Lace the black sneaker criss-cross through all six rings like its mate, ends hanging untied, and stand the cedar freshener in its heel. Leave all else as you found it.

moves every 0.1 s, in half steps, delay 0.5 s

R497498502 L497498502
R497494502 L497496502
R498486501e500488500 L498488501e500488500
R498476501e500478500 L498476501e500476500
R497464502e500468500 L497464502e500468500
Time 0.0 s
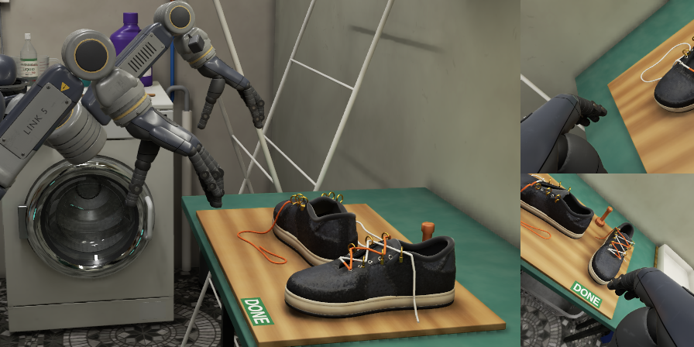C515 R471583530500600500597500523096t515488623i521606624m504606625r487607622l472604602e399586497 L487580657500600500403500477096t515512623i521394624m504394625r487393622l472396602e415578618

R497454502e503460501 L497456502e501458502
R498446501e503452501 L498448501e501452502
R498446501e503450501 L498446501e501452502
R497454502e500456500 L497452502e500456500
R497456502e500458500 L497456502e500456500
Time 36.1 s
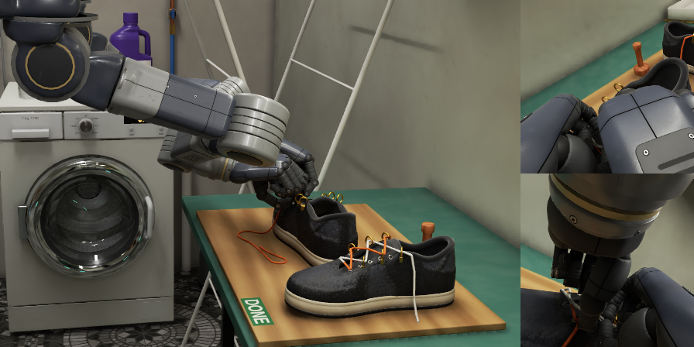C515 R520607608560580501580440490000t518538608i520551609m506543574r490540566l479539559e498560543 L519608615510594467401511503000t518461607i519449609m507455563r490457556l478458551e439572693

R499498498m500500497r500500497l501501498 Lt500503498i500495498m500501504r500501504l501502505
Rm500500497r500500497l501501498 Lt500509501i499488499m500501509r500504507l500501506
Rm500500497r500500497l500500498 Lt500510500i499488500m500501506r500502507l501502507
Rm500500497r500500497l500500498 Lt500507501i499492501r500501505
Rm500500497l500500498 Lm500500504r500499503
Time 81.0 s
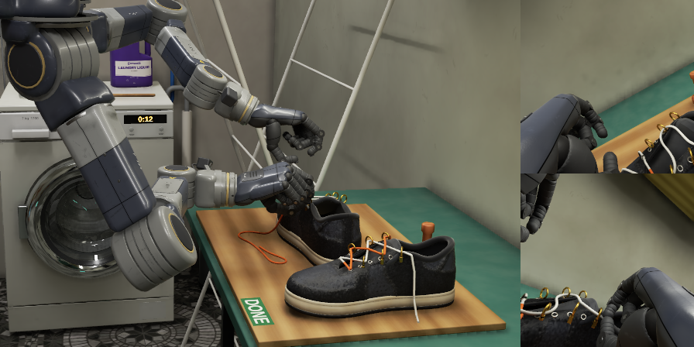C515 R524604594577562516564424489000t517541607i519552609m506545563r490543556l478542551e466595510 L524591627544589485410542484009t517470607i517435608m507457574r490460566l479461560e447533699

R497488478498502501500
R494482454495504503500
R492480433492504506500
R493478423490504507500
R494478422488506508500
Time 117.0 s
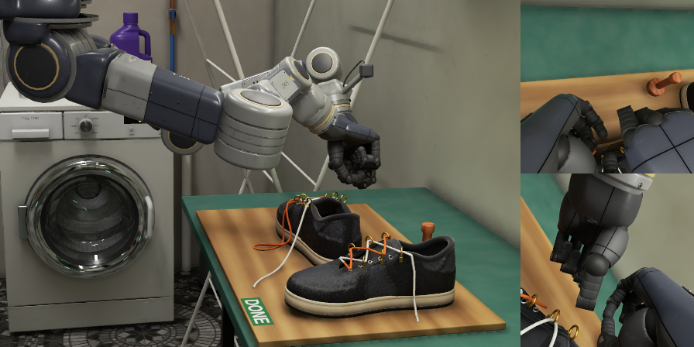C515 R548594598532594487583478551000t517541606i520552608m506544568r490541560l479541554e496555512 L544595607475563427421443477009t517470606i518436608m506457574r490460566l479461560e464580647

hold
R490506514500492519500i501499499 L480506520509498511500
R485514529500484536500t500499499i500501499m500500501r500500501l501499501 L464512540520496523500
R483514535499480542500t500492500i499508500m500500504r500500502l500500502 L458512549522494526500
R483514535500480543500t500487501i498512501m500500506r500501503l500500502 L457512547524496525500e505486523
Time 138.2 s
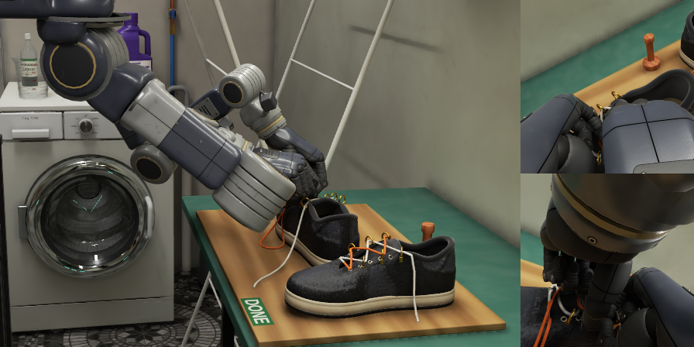C515 R522605600545589509589457486000t517539607i519551608m507544565r490541558l479541553e499578525 L522605607500596473402495482000t517461607i519449609m506455563r490457556l478458551e448599662

R504468462473486510500 L505474468479502519500t500501500m500500502r500500502l501500502
R505468453472484511500e516456458 L505474461477504523500m500500502r500500502
R503470450472482511500e513452451 L505474456475506524500m500500501r500500502l500500502
R501470451474480512500e504456445 L505474456475506524500m500501501r500500502l500500502
R501470451474480512500e498458446 L506474458475508524500
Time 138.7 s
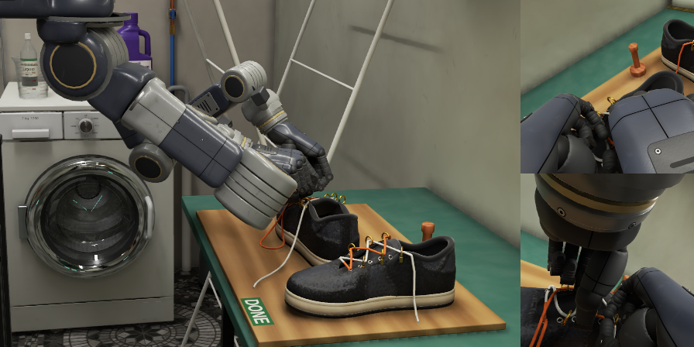C515 R521602598545589504589456491000t517539607i519551608m507545563r490542556l478541551e501575524 L522601606497595470400496498009t518470607i518436608m506455571r490460562l478461556e450597664

R503470450472482511500e499454451 L506474458474510522500
R502476463477486508500 L504480466479510516500
L500490486
L499496498498500501500
hold
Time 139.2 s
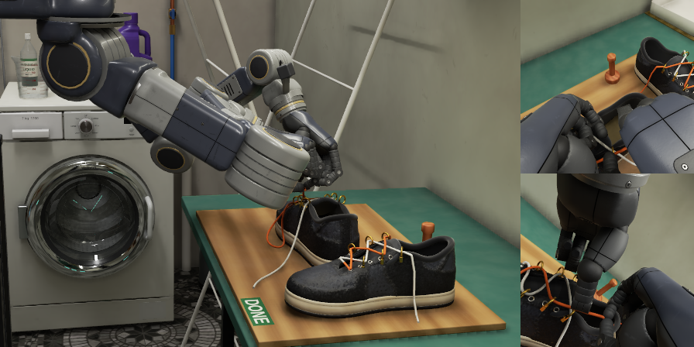C515 R523594584535593487593467517000t517539607i519551608m507545563r490543556l478542551e503563510 L524594594475583450403475506010t518470607i518435608m506456574r490459565l478461559e461591660

R498498501500500500500
hold
hold
hold
hold
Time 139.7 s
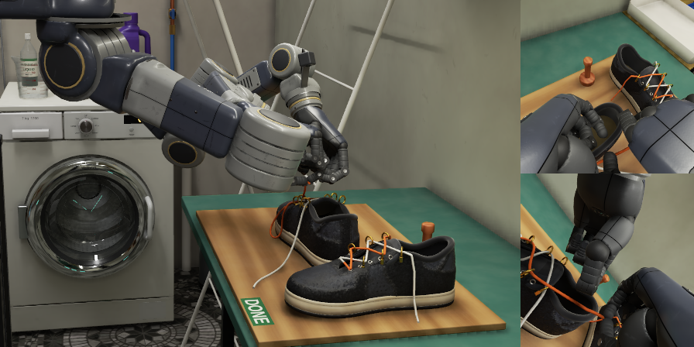C515 R523590577532592478592474528000t517539607i519551608m507545563r490543556l478542551e503558506 L524590588465573442407467515009t518470607i518435608m506456574r490459566l478461560e464589659

L486508486495498496500t500496500i501505500
L477514472491496494500t500495500
L481514474492496496500i501506500
L489510483496498498500i500506500
L496506493499500498500i500506500
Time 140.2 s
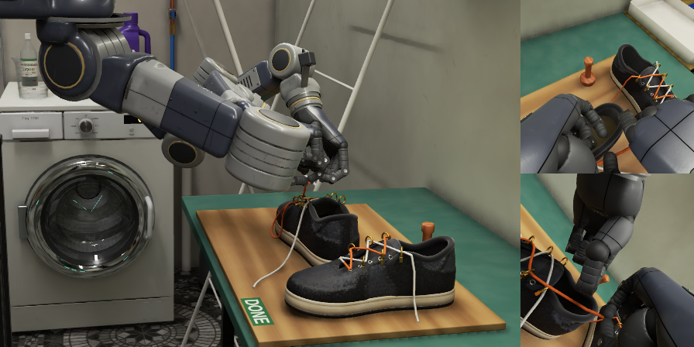C515 R523590577532592478592475529000t517539607i519551608m507545563r490543556l478542551e503558506 L524590588465573442407467514009t518470607i518435608m506456574r490459566l478461560e464589659

R498500501 Lt500499500i500506500
Lt500498500i501505499
Lt500497500i501504499
Lt500496499i501505498
Lt500495499
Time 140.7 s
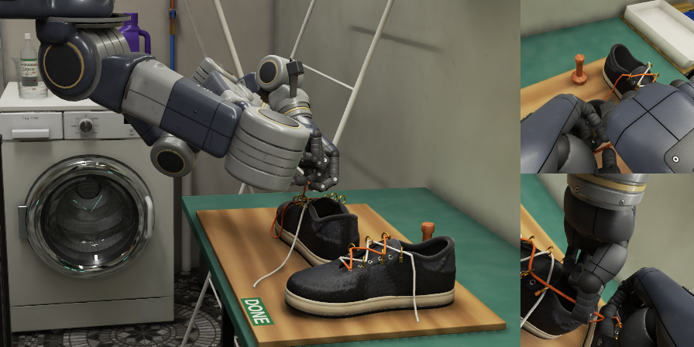C515 R523590577532592478592475529000t517539607i519551608m507545563r490543556l478542551e503558506 L521594583469572438405471514000t518465607i519444609m506457574r490459566l478461560e459594657

hold
Lt500499499i500501499
Lt500496497i501504497m500500499r500500499l501500499
Rt501505496i501496496m500500503r500499502l500500501 Lt500493496i501507495m500500497r500500497l501500497
Rt500497499i499505498m500499506r500498507l500499503 Lt501491495i502509494
Rt500492500i499512500m499499509r500498506l501497506 Li502508495m500500497r500500497l501500497
Rt500490501i499512500m499500505l501498507 Lm500500497r500500497l501500498
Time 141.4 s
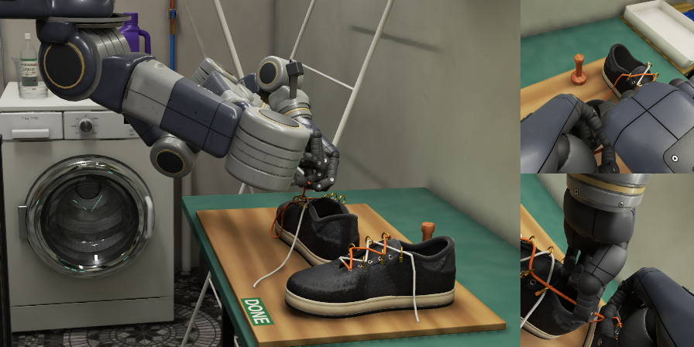C515 R523590577532592478592475529000t517539607i519551608m507545563r490543556l478542551e503558506 L521594583469571438405471514000t518462607i519449608m507457574r490459566l479461560e459594657

Ri499508501m500500502r500500502 Lm500500497l500500498
Rt500498500m500500502r500500502l500500502 Lm500500497r500500497l500500498
Rm500500504r500500502l500500501 Lm500500497l500500498
R499496498r500500502 L498498504503498501500m500500497r500499497l500499498
R504482488r500500502 L502492518513490506500m500500497l500499498
R511472481504496502500 L509488532525480510500m500500497r500499498l500499498
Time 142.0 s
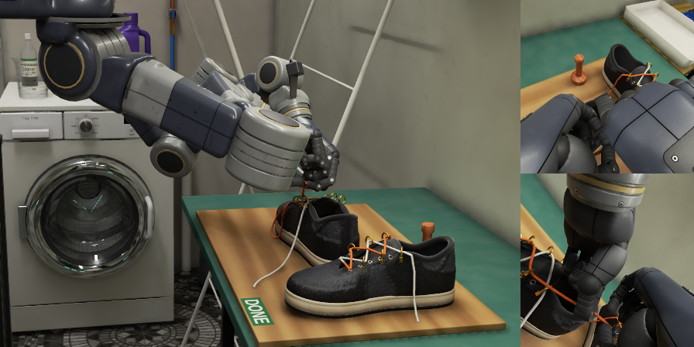C515 R523590577532592478592475529010t518529607i518564608m506544571r490540563l479539559e503558506 L521594583469572438405471514000t518461606i519450608m507456568r490460561l479460555e459594657

R520486494514486507500 L513486537533476510500m500499498r499499498
R530506513524478511500 L513486537534476511500l500499499e546454508
R535518525528476513500 L511490536532476512500r499499499
R537520531529474515500 L513496537532476512500r500499499
R538522532530474513500 L511502538534478511500
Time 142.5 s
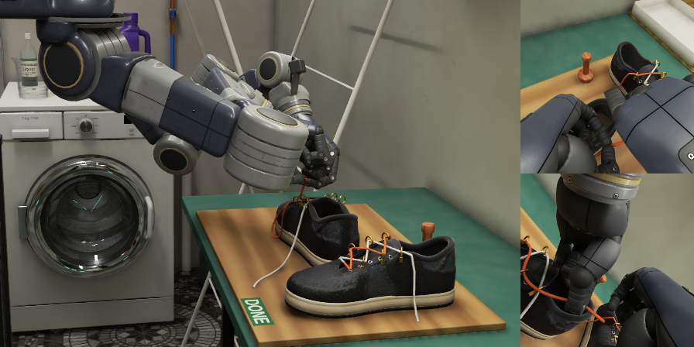C515 R525587575532593479592475529009t518530607i518565608m506544574r490540566l478539559e501557502 L522593587470576442406466503000t518461606i519450608m507456564r490459557l479459552e463591657

R537522531530474513500 L512510540534478511500
R537522531530474513500e476510482 L513518537532476512500
R538524532530474513500 L514522536531476511500
R538524532530474513500 L514524536533476510500
R536522529528476513500 L512522533531478511500e522468490
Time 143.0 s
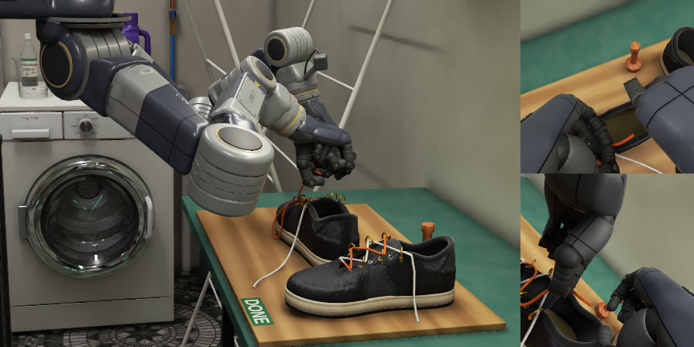C515 R535592583519597512586478546009t518530607i518565608m506544574r490540566l478539559e489563489 L527592599472589465415460467000t518461606i519450608m507455563r490457556l478458551e473580657

R521512517519486507500 L507512522519486507500
R506504508
R497500502
hold
hold
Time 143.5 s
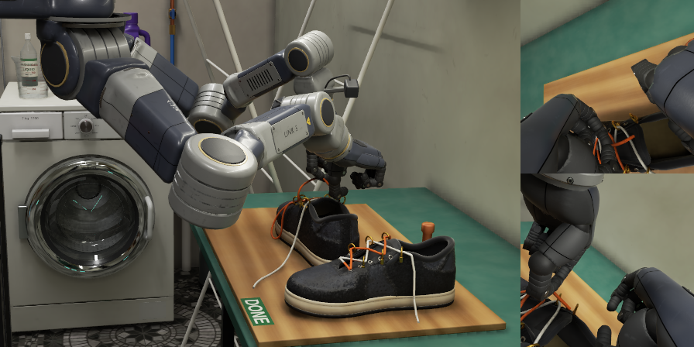C515 R544598592501592538578475558009t518530607i518565608m506544574r490540566l478539559e487563487 L530598609468593484428465440000t518461606i519450608m507455563r490457556l478458551e479572654

L498500501
R498500501504502499500 L500500500505504497500
R497500502516510499500 L504502499516514492500
R496500501525518498500 L511502498524520489500
R496500498527520497500 L511500498526520488500
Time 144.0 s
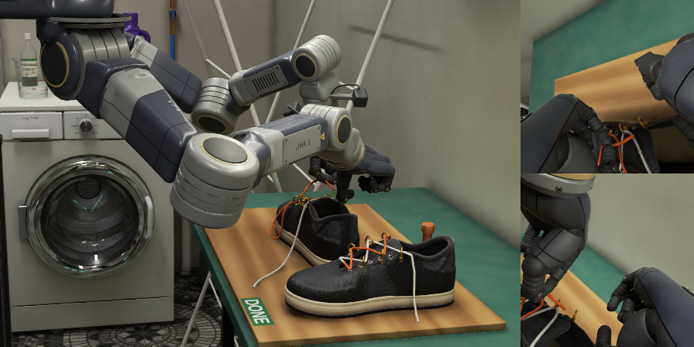C515 R545598593500591541577473558009t517530607i518565608m506544574r490540566l478539559e487564487 L531598610467593485430466437000t518461606i519450608m507455563r490457556l478458551e480571654

R496500498527516497500 L511502498524518486500
R497502502525514498500 L509504496523518487500
R498502504517510501500e472532509 L508504497516514492500
R498500504508502504500 L505506497
R499502503502496511500 L506506494500498500500
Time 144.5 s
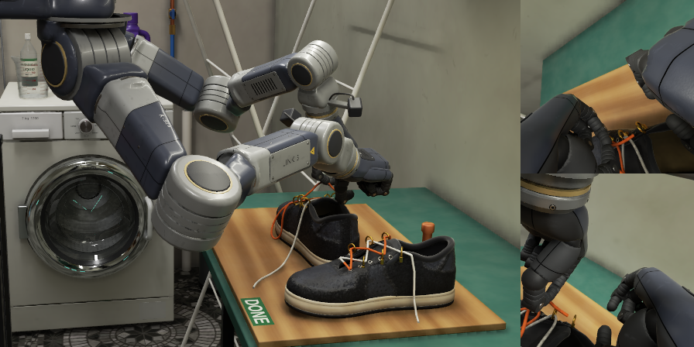C515 R545598593507583555582464544009t517530607i518565608m506544574r490540566l478539559e478575487 L533599610473596504420481443000t518461606i519450608m507455563r490457556l478458551e482569653

R501502504497490514500 L504508492496492505500
R502500503493484514500 L503506493491488508500
R501498502491484515500 L501504494490488507500
R499498503490486514500 L499502496490488507500
R499498506491486511500 L499502498490486507500
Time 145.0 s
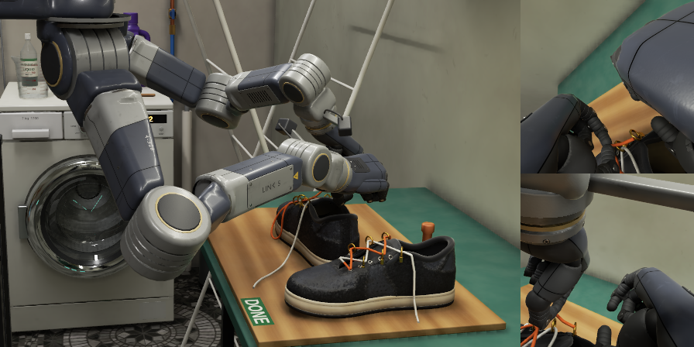C515 R545599594507575565586462534009t517530607i518565608m506544574r490540566l478539559e474580488 L536601609480596518415492448000t518461606i519450608m507455563r490457556l478458551e483567650

R499498506486486512500 L499502498486486507500
R500498507479482512500 L498504497477484505500
R500500507472480511500e552450528 L497506499472482502500
R501500509470480513500 L497506499469482501500
R501498509470480513500 L497504499469482501500
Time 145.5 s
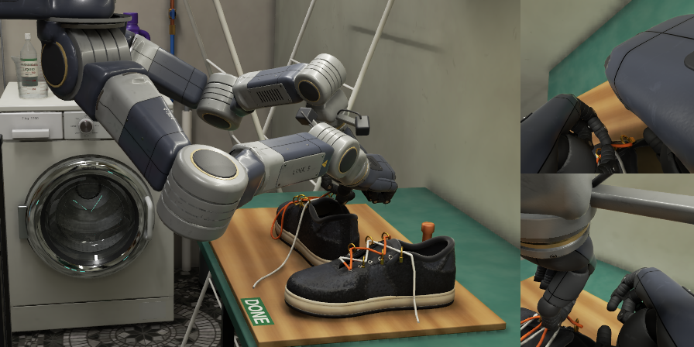C515 R546599594488580559584477549009t517530607i518565608m506544574r490540566l478539559e485566487 L537602607472596507423481440000t518461606i519450608m507455563r490457556l478458551e483567647

R501500509469482511500 L498504497471482503500e488516518
R500500507474486508500 L497504499475484502500
R498498504488492503500
R498498501 L497500499497498499500
R499498498500500500500
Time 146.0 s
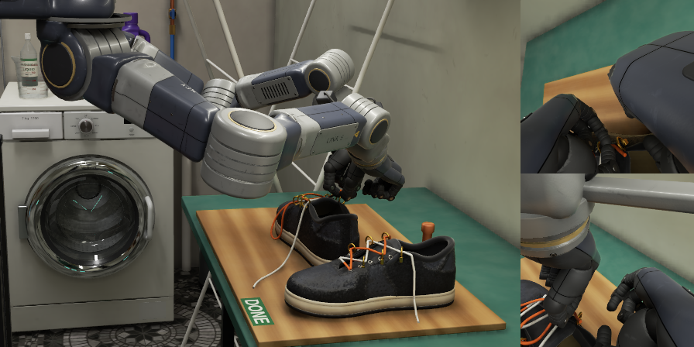C515 R546600595469589533575501567009t517530607i518565608m506544574r490540566l478539559e498554495 L537604604470593477434463435000t518461606i519450608m507455563r490457556l478458551e480572650

hold
hold
hold
hold
R497500502
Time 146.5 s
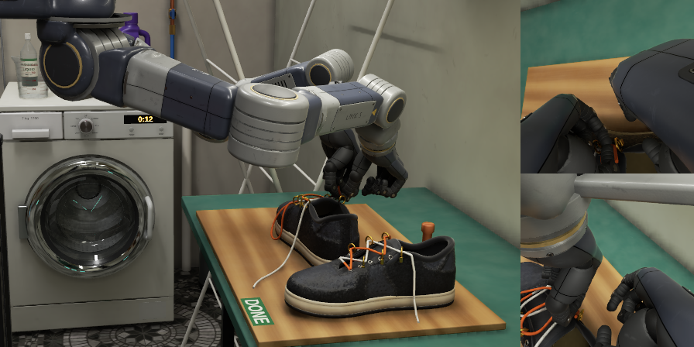C515 R546600595464591520569512571009t517530607i518565608m506544574r490540566l478539559e503549501 L537604604472589465439455435000t518461606i519450608m507455563r490457556l478458551e479574652

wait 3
R495496496507506488500e486502478 L494488506506508498500
R493494493514512474500 L489476509511514495500
R491492489518512469500 L483474514515514497500
R489492491519512471500 L478480517517514501500
R492496491517514472500e463518462 L475484521517512503500
R492496496516512473500e466522470 L475488521515508505500
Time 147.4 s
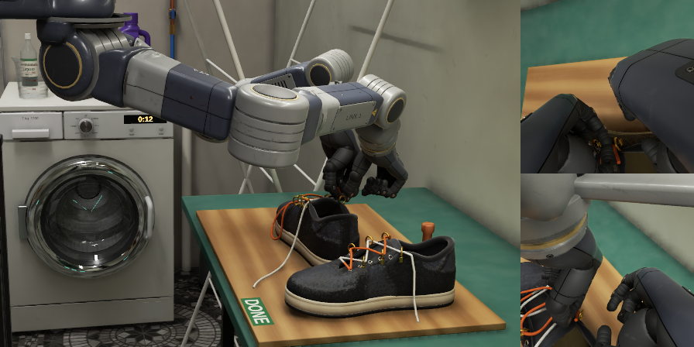C515 R546600595465591521570511570009t517530607i518565608m506544574r490540566l478539559e501549499 L537604604471589465438455435000t518461606i519450608m507455563r490457556l478458551e479573652

R494496499511506483500 L486492514509504503500
R496498501 L494496506
hold
hold
R506498491501498502500 L500498500511494495500e510480501
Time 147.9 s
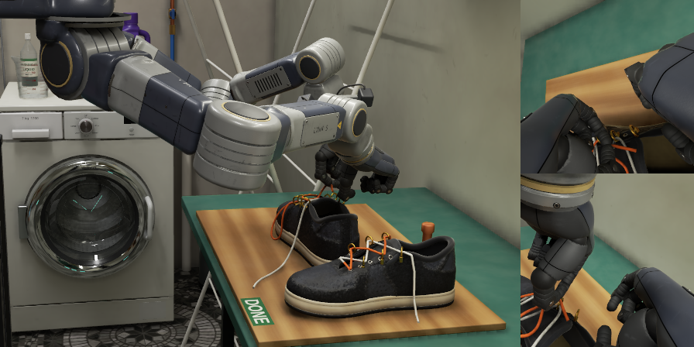C515 R545599593495592539577479560009t517530607i518565608m506544574r490540566l478539559e491555487 L532599609468593483430465438000t518461606i519450608m507455563r490457556l478458551e480571654

R513496480505496504500 L506498501521486491500e522458500
R515494476507496507500 L508500502524482489500e524450496
R518494476507498507500 L510500501524482489500e523450487
R516496477506498506500 L508500502524482489500e523448480
R515496478506496506500 L508502502522484490500e520452475
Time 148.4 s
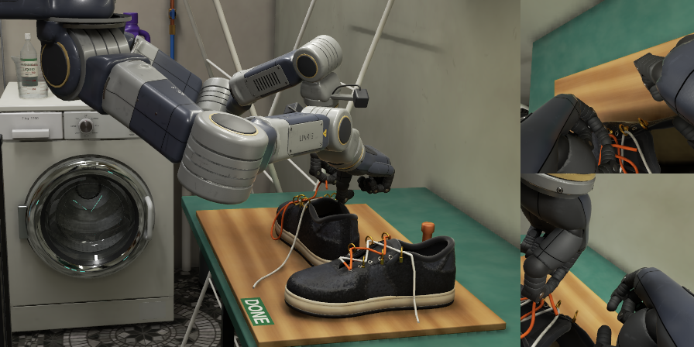C515 R545598593499591542577473558009t518530607i518565608m506544574r490540566l478539559e489555486 L531598610467594487430466437000t518461606i519450608m507455563r490457556l478458551e481569654

R515496478506496506500 L507504500516488492500
R513496480506496506500 L505506497509494496500
R508496487 L502506499503498498500
R501498497501498502500
L497498502500500500500
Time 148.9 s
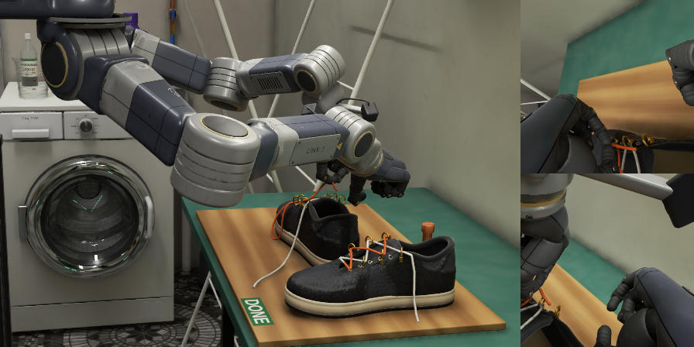C515 R550597586493588548576474559009t517530607i518565608m506544574r490540566l478539559e486558484 L534599611477597505440490421000t518461606i519450608m507455563r490457556l478458551e487555651

hold
hold
R501504494501500502500 L498500504502504506500
R505508489504500502500 L497502507503508512500
R505508489 L499504506504510514500
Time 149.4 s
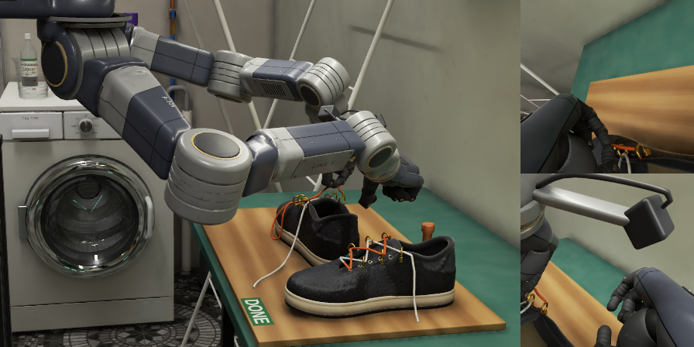C515 R553597582488585551576475560009t517530607i518565608m506544574r490540566l478539559e485562485 L536600610480597510443497418000t518461606i519450608m507455563r490457556l478458551e488555648

R503506491503500501500 L499504503503508512500
R502504492503500501500 L498504501503506508500
R499504496 L497502499501504504500
R500500500501500502500
hold
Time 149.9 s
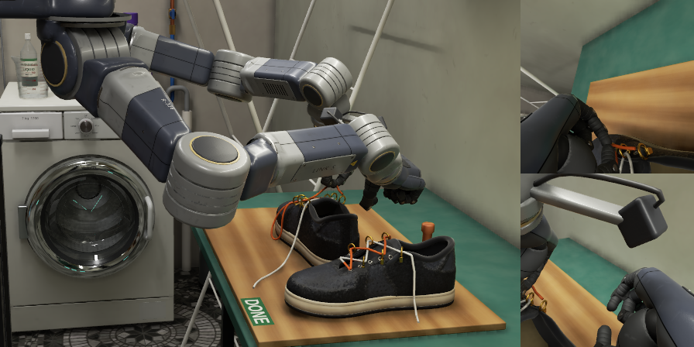C515 R554598581487584552576475560009t517530607i518565608m506544574r490540566l478539559e484564485 L536600611474596513440495420000t518461606i519450608m507455563r490457556l478458551e488554647

R497498502
hold
L498498501
L501500497
L500500493
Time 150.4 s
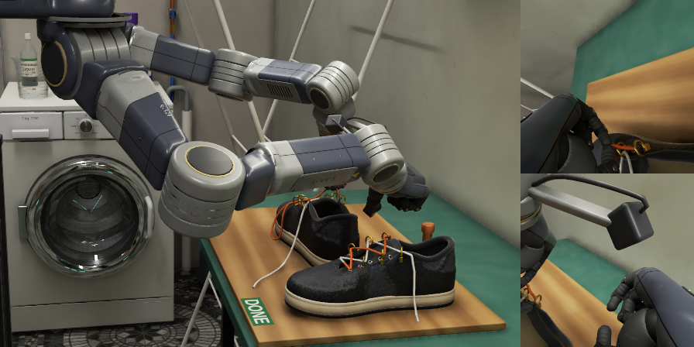C515 R555599579486583554576474559009t517530607i518565608m506544574r490540566l478539559e483566486 L536601611469594515438492422000t518461606i519450608m507455563r490457556l478458551e488554646

L501500490
L502500489
L501502490497498502500
R496498505498500501500 L499502491491494504500
R488500518493500507500 L500502493484486505500
R479502533487500513500e533458507 L499504496479482509500e502496499
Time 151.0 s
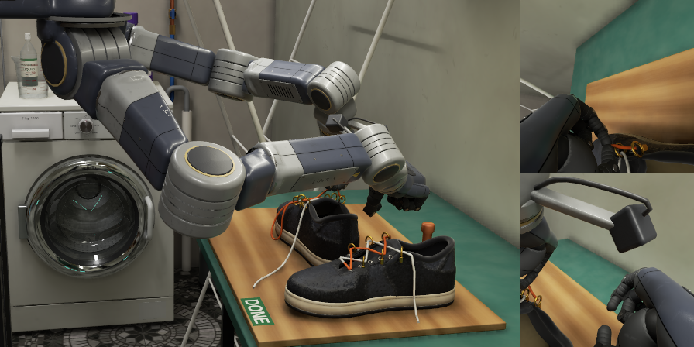C515 R555599579486583554576474559009t517530607i518565608m506544574r490540566l478539559e483566485 L536601610469594515438492422000t518461606i519450608m507455563r490457556l478458551e488553644

R476504540486498514500e539454512 L496504498477480508500
R476504540485498517500e542454520 L496502498478478503500
R473502539485500517500 L495504496478476500500
R475502535486500514500 L495502496480478499500
R483500521491500508500 L494500499490486499500
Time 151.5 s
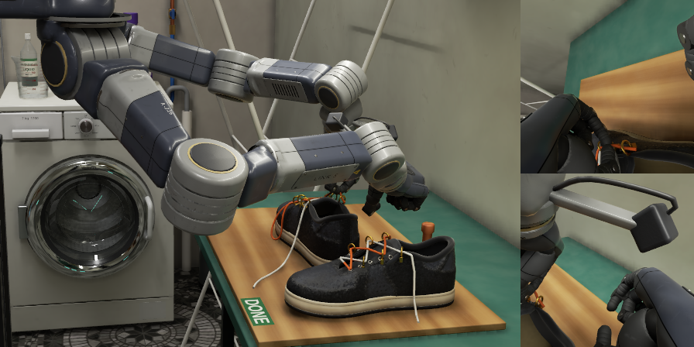C515 R553600581482584551577480560009t517530607i518565608m506544574r490540566l478539559e487561486 L537602606465594505444483419000t518461606i519450608m507455563r490457556l478458551e488553642

L496500501497496499500
hold
R498498501500500500500 Lt500493497i501507496
L498498501t500496498i501505497
hold
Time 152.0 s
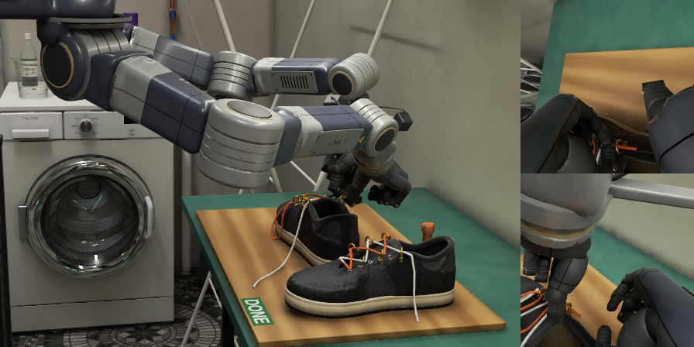C515 R546601591470587539578500563009t518530607i518565608m506544574r490540566l478539559e496551491 L537603604465591479462466414000t518461606i519450608m507455563r490457556l478458551e488556645

hold
Lt500495498
hold
hold
R480508525496508493500t500505500i500495500 Lt501494497i501506496
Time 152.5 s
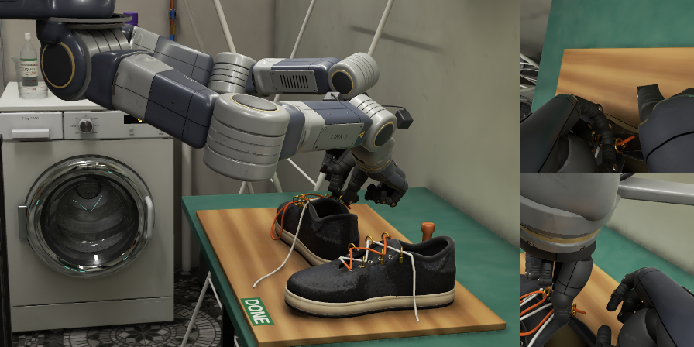C515 R546601591469587538578500562009t517530607i518565608m506544574r490540566l478539559e496551491 L537603604465591479462465414000t518461606i521450608m507455563r490457556l478458551e488556645

R466516546493516486500
R469514540494512487500i501495500
R481510522497506492500i501495500e513478513
R492506510t500501500i501495500e507490507
Rt500501500i500495500e502502503
Rt500502500i500495500 Lt501493497i501507496
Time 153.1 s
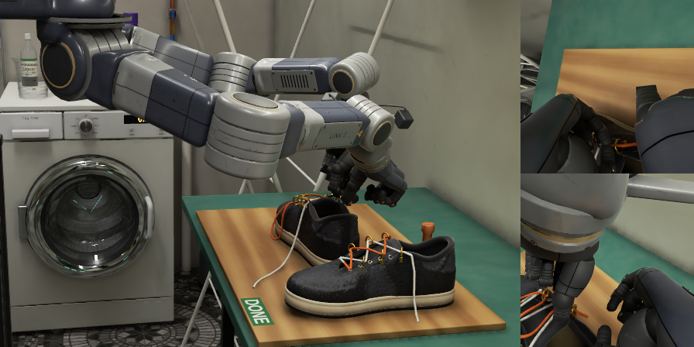C515 R544602594474589537581499559006t517532607i518562608m506544574r490540566l478539559e498547493 L537603604465591479462465414000t517462606i519450608m507455563r490457556l478458551e488556645

Rt500503500i500495499
R497498502t500503500
Rt500503500 Li500507495
Rt500504500i500499500 Lt500493496
Rt500504500
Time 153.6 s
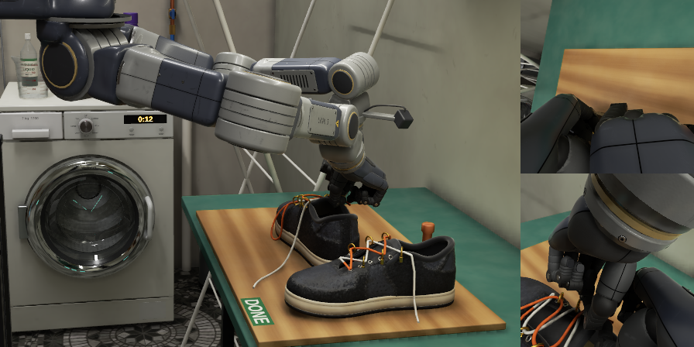C515 R541605599480591537583496555000t518536607i519555608m506544574r490540566l478539559e499544494 L537603604465591479462465414000t517462606i519450608m507455563r490457556l478458551e488556645

Rt500501499i500498499 Lt502492496
Rt500503497i501495497m500500498r500500499l501500499
Rt501505496i502493496m500500497r500500497l501500497
Rt501504497i501495497m500500497
Rt501505497m500500497r500500497l501500497 Li502508494
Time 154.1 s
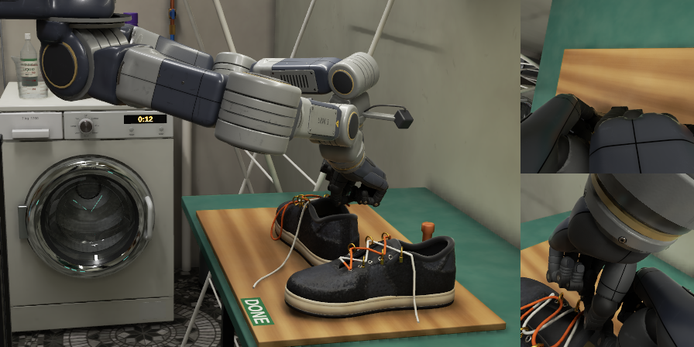C515 R541604599480591537583496555000t518540607i519552608m506544574r490540566l478539559e499544494 L537603604465591479462465414000t517461606i519450608m507455563r490457556l478458551e488556645

Rt501506497i500495497m500500497r500500497l501501497 L497500502492502496500t502493496i502507495r500500501
Rt501507496i501494496m500500497 L495500503478508488500t501498498i500500498m500500502r500500503l501502502
Rt501508496i501493496m500500497r500500497l500500498 L497492507476508489500t501504499i499492499m499501507r500502508l500501504
Rm500500497r500501497l500500498 L502482511487504494500t501506500i499490500r500502505l500502505
Rm500500497l500500498 L490472525500500500500t501506501i499490501r500501503e499486524
Rm500500497r500501498l500501498 L466466551509496503500i499495501m500500502r500500502l500500502e499470549
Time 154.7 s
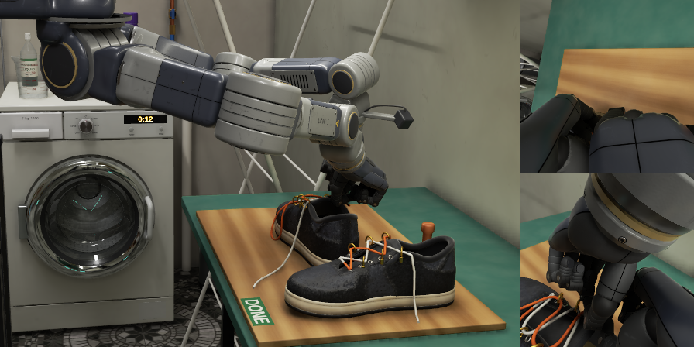C515 R541604599480591537583496555000t518540606i520550607m506544570r490540562l479539556e499544494 L537603604465591478462465415000t517461606i519450608m507455563r490457556l478458551e487557647

Rm500500497r500501498 L447464573515494505500t500501500i500499500m500500502l501500502e492458572
Rm500501498l500501499 L438464584516494506500m500500502r500500502e487450578
Rr500501499l500501499 L450472566512496507500m500500502r500500502l500500502e487452561
Rr500501499 L475488531m500500502l500500502
Rt500503498i499497498m500501498r500501498l500501499 Lm500500502
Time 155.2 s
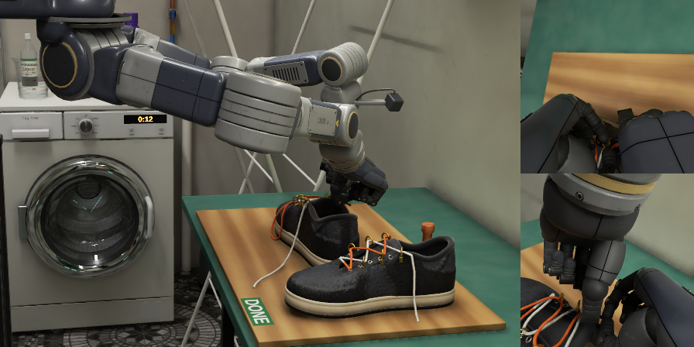C515 R541604599480591537583496555000t518540606i521550607m506544565r490541558l479540552e499544494 L535599608469590470457458420005t518467606i518439608m506456570r490459562l478461556e485557659

Rt500501499i499499499m500500501r500501500l500500501 Lm500500502
Ri500500499m500499503r500500502l501499502
Rm500499504r500499503l501499503
Rm500500502
R497496499t500498500i500502500m500500503r500499502
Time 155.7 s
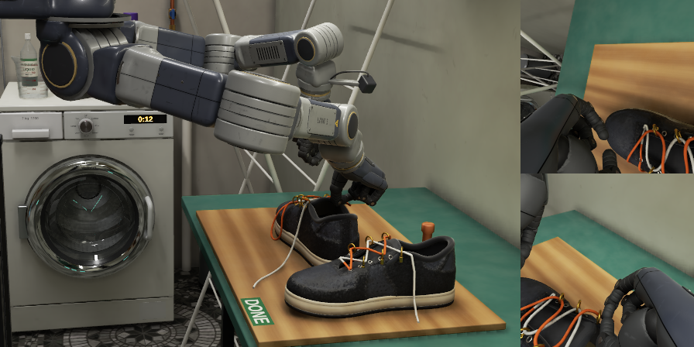C515 R541604599480591537583496555000t518540606i521550607m506545563r490542556l478541551e499544494 L524593623467592477461465415005t518467606i518439608m506457573r490459565l478461559e482548672

R499494498t500493501i498509501m500500506r500500504l501498503
R499492498t500490502i498513501m500499508r500499504l500498506
R498492497t500491502l500499505
Rt500495500m500500502r500500502
R498496501t500499499m500500501r500500502
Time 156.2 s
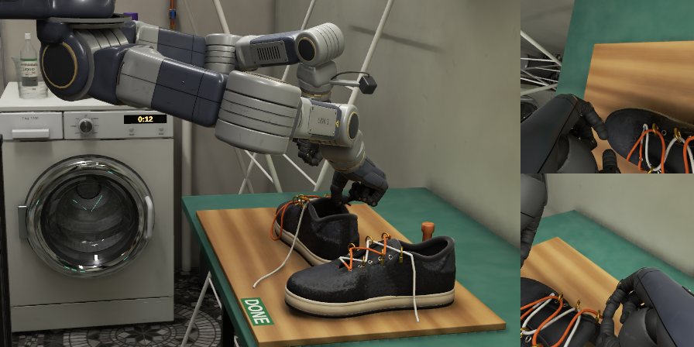C515 R541604599480591537583496555000t517540606i520551607m506544566r490542558l479541553e499544494 L524593623467592477461465415005t518467606i518439608m506457574r490459566l478461560e482548671

hold
Ri500499499r500500502
R498500501498500501500r500500502 L498498501
R501500502489494505500t500503499i500497499m500500499r500500501 L498492501
R503498505481486510500t500502500i500498500m500501500 L498486501e503484501
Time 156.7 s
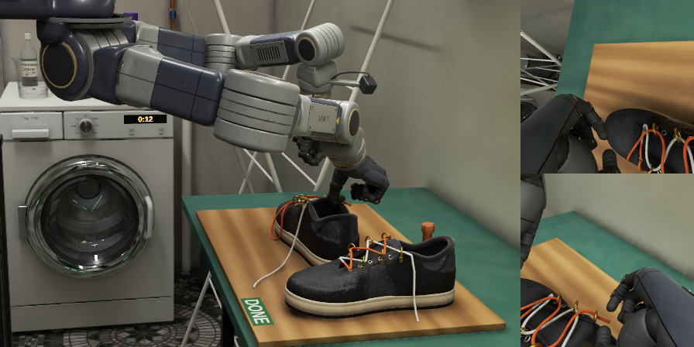C515 R541603598480591537583496555010t517529607i518565608m506543574r490541563l479539559e499543493 L524593623467592477461465415005t518467606i518439608m506457574r490459566l478461560e482548671

R504496507478482514500t500503499i500498499m500500499 L499484503e503482501
R503496508477482515500t500499500i500500501m500500501 L501484504e501486502
R503496508477482515500t500499500 L499484503e503486498
R502498506476482514500 L499486503e501484502
R502500506474484515500 L498490501
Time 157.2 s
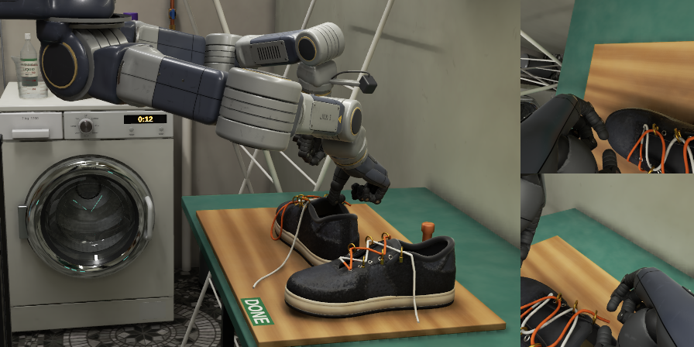C515 R542603598476592531581502558007t517531606i518563607m506543574r490541566l479539559e502541497 L524592623467592477461465415005t518467606i518439608m506457574r490459566l478461560e483547672

R502500506476486514500
R495506503479492509500
R490514499486498504500
R490514499491502501500
R492510498
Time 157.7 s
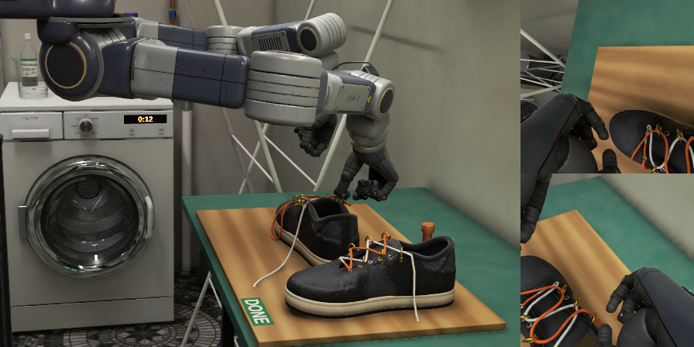C515 R543603599459591504568527568007t517531606i518563608m506543574r490541566l479539559e509537512 L525588623467592477461465415005t518467606i518439608m506457574r490459566l478461560e483543672

R494506499500500500500
R497502499
hold
hold
Rt500505500i500494499
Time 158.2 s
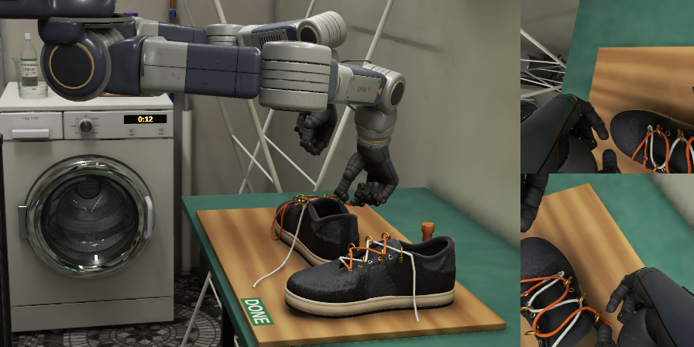C515 R541605599454588489563541566007t517531606i518563608m506543575r490541566l479539559e511536519 L525588623467592477461465415005t518467606i518439608m506457574r490459566l478461560e483543672

hold
hold
Ri500495500
Rt500501500i500496500
Rt500502500i500495500
Rt500503500i500496500
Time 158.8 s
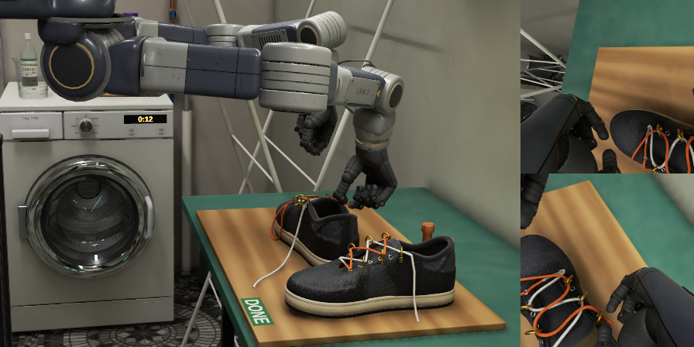C515 R541606599454588489563541566004t517533606i518560608m506543575r490541566l479539559e511536518 L525588623467592477461465415005t518467606i518439608m506457574r490459566l478461560e483543672

R497498499t500503500
Rt500504500i501495499
Rt500504500i501495498
Rt500505500
Rt500503498i500497498m500500499
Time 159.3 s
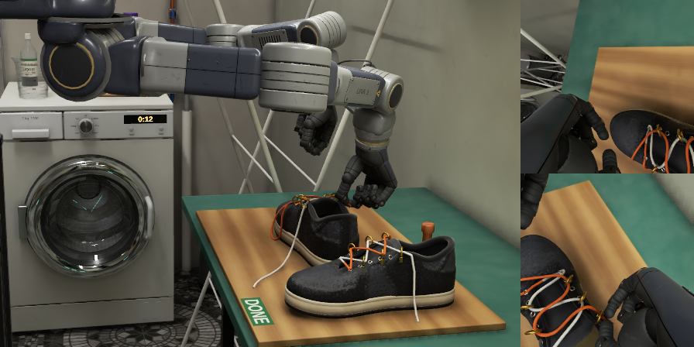C515 R541606599454588489563541566000t517537606i519553608m506543575r490541566l479539559e511536518 L525588623467592477461465415005t518467606i518439608m506457574r490459566l478461560e483543672

Rt501506496i501494496m500500497r500500498l500500499
Rt501509494i502491494r500500497l501500497
Ri502491494m500500497
R499496498502498499500m500500497r499500497l501501497
R504494495m500500497r499500497e500496500
R520486487503498493500m500500497l500500498e498492494
R542478477505496485500m500500497r500501497l500500498e498492489
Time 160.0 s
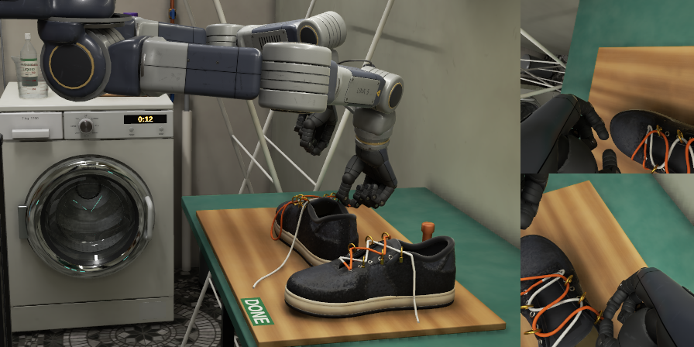C515 R541606598454588489563541566000t517539607i519551608m507543572r491541564l479539558e511536518 L525588623467592477461465415005t518467606i518439608m506457574r490459566l478461560e483543672

R558472471503496479500m500500497l500500498e496492486
R565470471502496477500m500500497r500501497l500501498e497490492
R566470473502496477500m500500497l500501498e498492494
R566470473501498476500r500501498e498492497
R565474471501498476500m500501498l500501499e498490497
